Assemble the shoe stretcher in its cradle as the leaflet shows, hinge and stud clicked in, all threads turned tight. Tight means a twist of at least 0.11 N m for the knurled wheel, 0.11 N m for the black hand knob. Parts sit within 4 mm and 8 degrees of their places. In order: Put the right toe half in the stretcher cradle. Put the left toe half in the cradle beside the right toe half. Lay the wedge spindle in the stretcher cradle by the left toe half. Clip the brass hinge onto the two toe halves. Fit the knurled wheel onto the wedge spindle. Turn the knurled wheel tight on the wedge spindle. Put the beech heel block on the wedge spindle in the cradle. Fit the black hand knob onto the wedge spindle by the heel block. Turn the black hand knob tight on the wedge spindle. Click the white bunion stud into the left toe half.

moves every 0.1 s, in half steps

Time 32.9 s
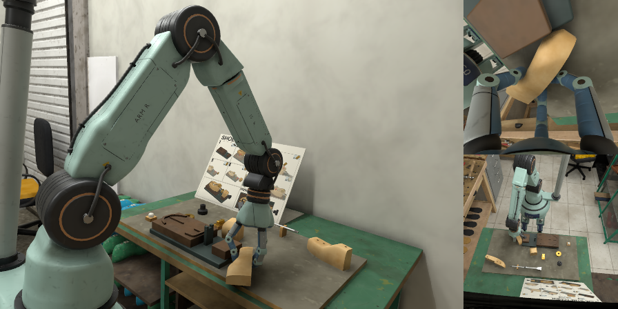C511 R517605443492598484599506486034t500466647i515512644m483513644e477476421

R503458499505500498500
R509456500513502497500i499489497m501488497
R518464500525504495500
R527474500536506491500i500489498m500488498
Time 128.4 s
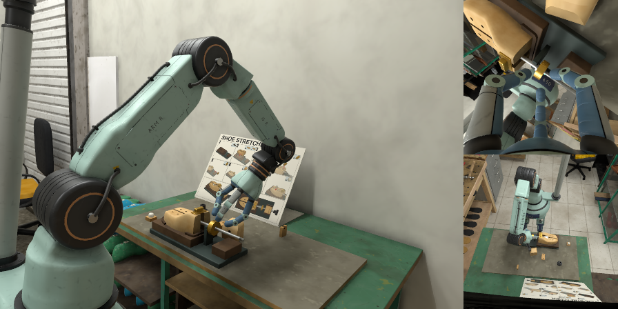C511 R498586468441578479560525424042t500471647i525514647m475514647e483487434

R508468520496532473500m486508500
R508496533493554456500
R509512540496568451500
R511514541500572451500i501501500
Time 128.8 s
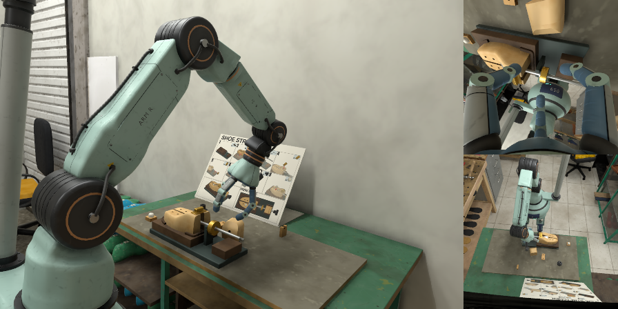C511 R500584475460592494534508406072t500456647i538522647m462522647e475478428

R511514541505574453500
R511516541513576457500
R512516539517574462500
R509514536521566468500
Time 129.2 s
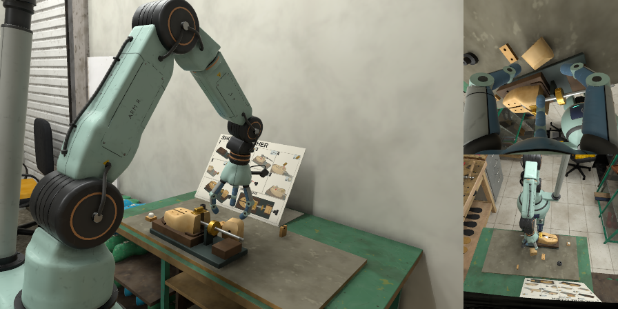C511 R504587485494599513480512403073t500456647i539522647m462522647e466472423

R506510528519550476500
R506508519513534484500
R504504511506518492500
hold
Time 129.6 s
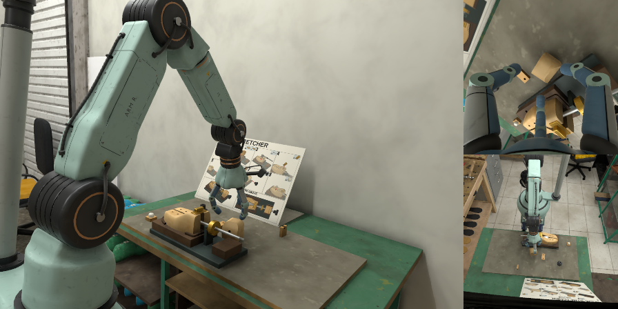C511 R506589489511597522457525413073t500456647i539522647m462522647e462471423

hold
hold
R499520497503500499500
R500540496
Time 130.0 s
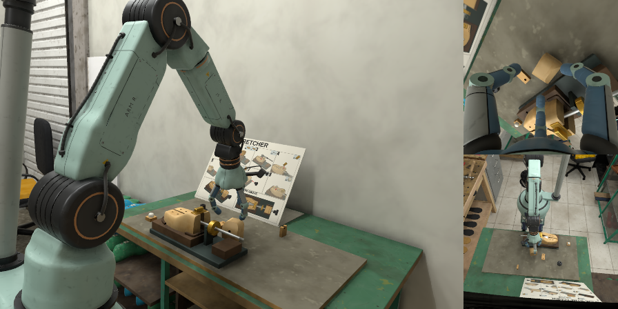C511 R506591489512597523457526414073t500456647i539522647m462522647e463471423

R502544496
R501536498
R499532497
R498530499
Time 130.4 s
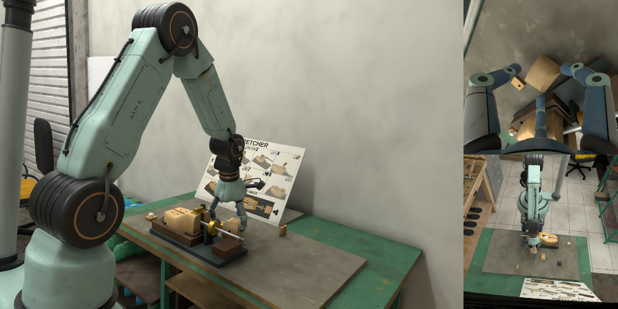C511 R506599489512597523457526414073t500456647i539522647m462522647e466474427

R500518500
hold
hold
Rt500506500i496498500m504498500
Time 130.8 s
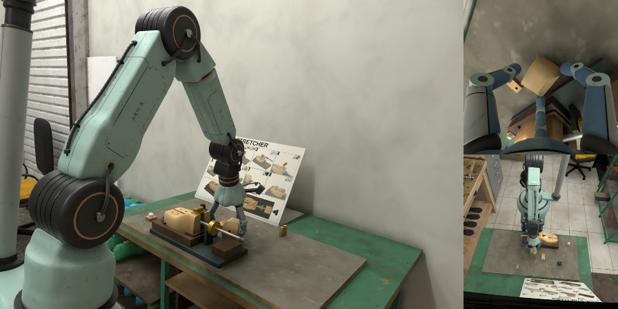C511 R506601489512596523457526414073t500456647i539522647m462522647e467475428

hold
Rt500506500i495498500m504498500
Rt500506500i495497500m505498500
Rt500506500i496497500m504497500
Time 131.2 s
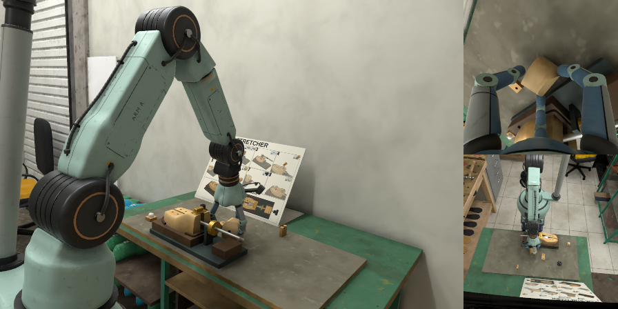C511 R506601489512596523457526414060t500464647i533519647m467520647e467475428

Rt500506500i495497500m504497500
Rt500506500i500500499m500499500
Rt500504499i495498499m505498499
Rt500508497i490494497m510495497
Rt500510496i484491495m516492495
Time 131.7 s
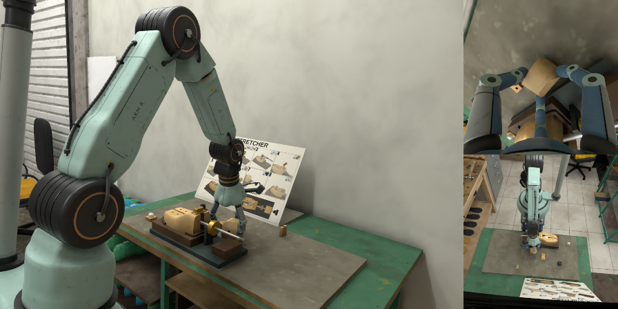C511 R506601489512596523457526414054t500469647i532518646m468518647e467475428

Rm516492495
hold
Ri485493495m515493495
hold
Ri484494495
hold
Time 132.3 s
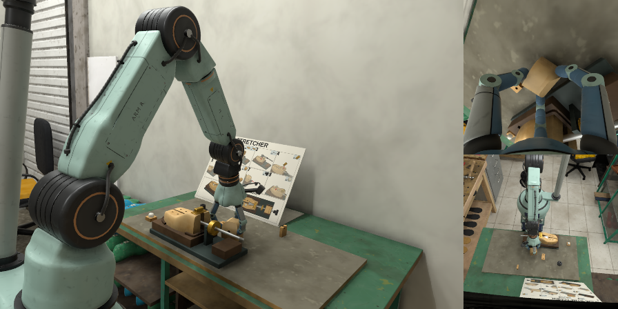C511 R506601489512596523457526414052t500470646i531517646m469517646e467475428

hold
R500480500m516494495
R502458496500498500500
R505440485500488500500
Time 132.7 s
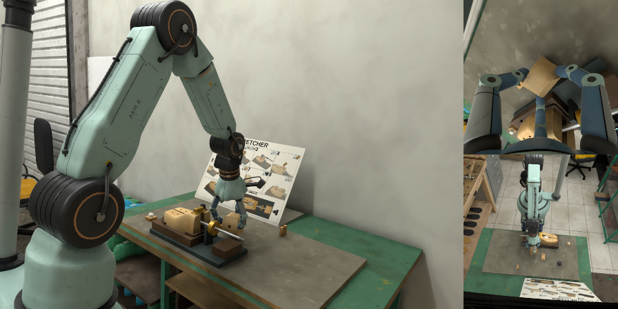C511 R506595488511596524459526413051t500470646i531517646m469517646e465473426

R510430471500476500500
R518422455498464499500
R521420444498454499500i484495495m516495495
R527430433499444502500
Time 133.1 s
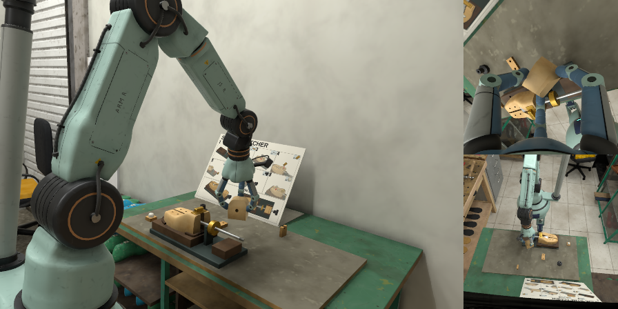C511 R509580479506596526481526405051t500470646i531518646m469517646e459467413

R531444424497436501500
R533462420498432499500
R530482421498434499500t500507498i484495496m516496496
R530502421497434501500
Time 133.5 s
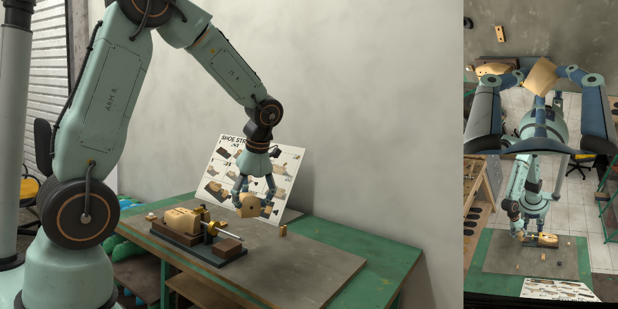C511 R515572460492597524535526410051t500471646i531518646m469518646e458465407

R533520420497434501500
R532542427497438501500t500506498m517495495
R526562435497444501500
R513564455498460499500
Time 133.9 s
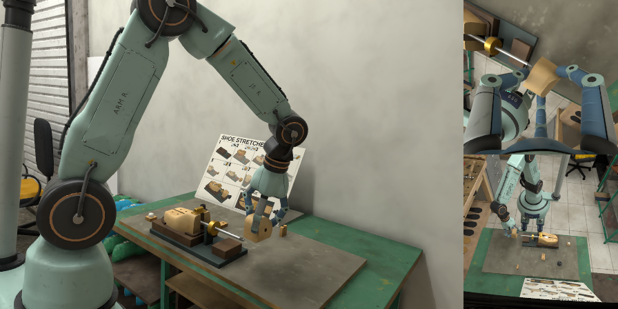C511 R521582445482597518570526433051t500471646i532518646m469519646e468468408

R503556477498474499500
R494546495t500505498i483495495
R488536505500496500500m517495495
R490520506
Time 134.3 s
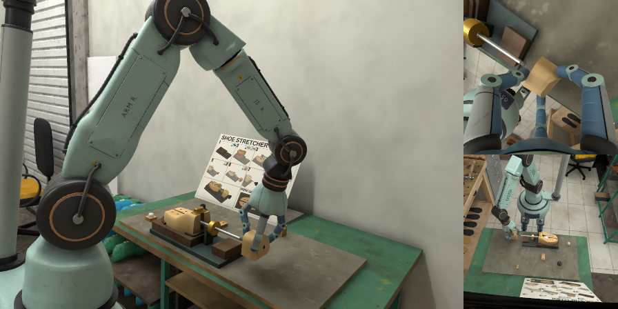C511 R519591444480597516575525439051t500471645i532518646m469519646e474471410

hold
hold
Rt500504499
R500500500498500499500i483496495m517496495
R495500506497502496500
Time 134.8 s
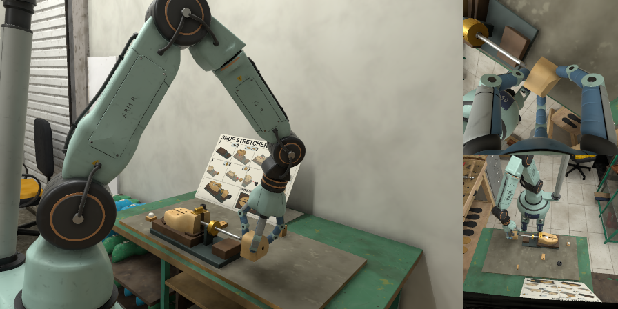C511 R519591444481597515575525439052t500471646i532518646m469519646e474471411

R490500511497502496500
R487500512497502496500
R489500508
R490500506t500504499
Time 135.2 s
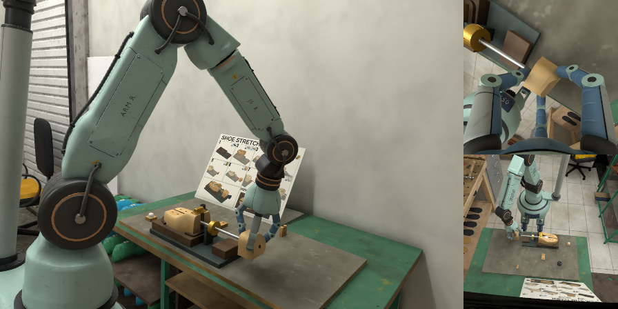C511 R517592446483598514575522437052t500471646i532519646m469519646e472470411

R492500507
R495498506
Rt500503499i482496495
R500500500
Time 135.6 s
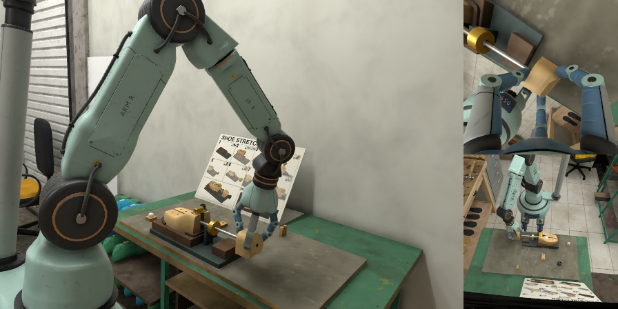C511 R516591447483598514575522437052t500471646i531519646m469519646e471470411

hold
R500500500
R492498507
R482498513501498503500
R478498518
